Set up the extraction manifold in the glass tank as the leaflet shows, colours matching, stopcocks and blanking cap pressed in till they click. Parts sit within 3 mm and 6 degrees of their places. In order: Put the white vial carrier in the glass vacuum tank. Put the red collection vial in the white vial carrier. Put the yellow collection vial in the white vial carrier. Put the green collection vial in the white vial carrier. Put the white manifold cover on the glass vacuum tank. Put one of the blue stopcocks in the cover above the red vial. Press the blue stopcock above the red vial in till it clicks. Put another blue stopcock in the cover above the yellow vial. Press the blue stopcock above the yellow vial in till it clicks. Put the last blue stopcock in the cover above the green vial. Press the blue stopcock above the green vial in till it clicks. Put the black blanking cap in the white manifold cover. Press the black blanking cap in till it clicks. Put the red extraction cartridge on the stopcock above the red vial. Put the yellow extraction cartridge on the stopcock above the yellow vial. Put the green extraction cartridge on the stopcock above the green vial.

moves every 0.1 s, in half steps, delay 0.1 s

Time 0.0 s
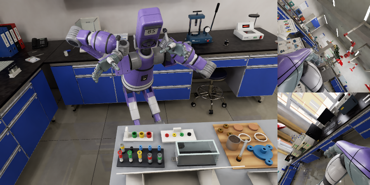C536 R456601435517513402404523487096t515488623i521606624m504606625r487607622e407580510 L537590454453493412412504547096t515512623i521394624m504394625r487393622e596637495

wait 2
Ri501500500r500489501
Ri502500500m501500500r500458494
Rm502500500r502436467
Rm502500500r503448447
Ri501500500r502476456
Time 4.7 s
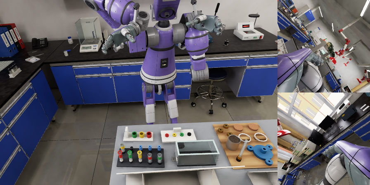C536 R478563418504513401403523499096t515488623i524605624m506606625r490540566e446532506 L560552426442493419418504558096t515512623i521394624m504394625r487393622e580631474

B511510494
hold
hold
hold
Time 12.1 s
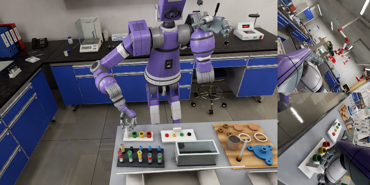C536 R472687430475588460597524492023t515528624i524566625m506565626r490540566e429637514 L563552422440493420420504559096t515512623i521394624m504394625r487393622e585631468

Rt500503500i500496500m500496500
Rt500503500i500496500m500496500
Rt500503500i500496500m500496500
Rt500501500i500496500m500496500
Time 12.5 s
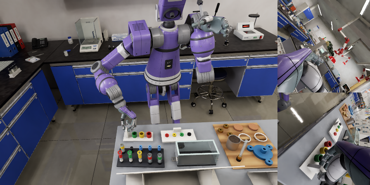C536 R472689429475588460597524492013t515531624i524561625m506559625r490540566e429638514 L563552422440492420420504559096t515512623i521394624m504394625r487393622e585631468

Rt500498500i500495500m500498500
Rt500504499i500499499m500499499
Rt501512497i499497498m500497498r500501498
Rt502519494i499495497m500494496r500500497
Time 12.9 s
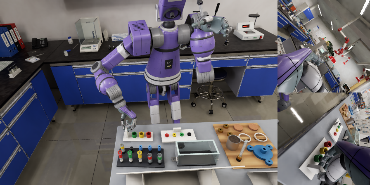C536 R472689430475588460597524492011t515531624i524557626m506556625r490540566e429638514 L563552422440493420420504559096t515512623i521394624m504394625r487393622e585631468

R500498500
R500482500t501515495i499492498m499493497r500500497
R500462500i498492498r500500497
R500450500m499492497
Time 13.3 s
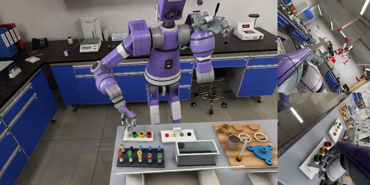C536 R472687430475588460597524492008t516535624i524558625m507557624r490540563e429637514 L563552422440493420420504559096t515512623i521394624m504394625r487393622e585631468

R500442500r500501497e490482492
R502430498e490480488
R510418494498498500500
R534424485494496502500t502512496i499492497m499489494r500501498
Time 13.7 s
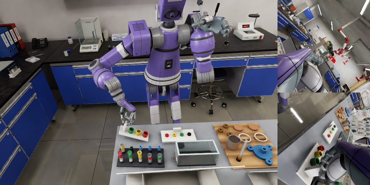C536 R472674429475588459597524492007t514536623i523558625m506558626r490541559e427633512 L563552422440492420420504559096t515512623i521394624m504394625r487393622e585631468

R559434475492496504500
R575446466490496504500
R581458462488494504500t503512496r500501498e532516419
R585468462486494504500e552542419
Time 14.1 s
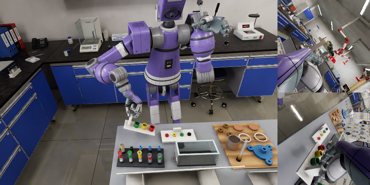C536 R483660424473585454596527494007t514536623i524558625m506558625r490542557e426627499 L563552422441493420420504559096t515512623i521394624m504394625r487393622e585631469

R589472462486494504500e566546419
R593472460486492504500
R591474460486492504500
R591478460486492504500
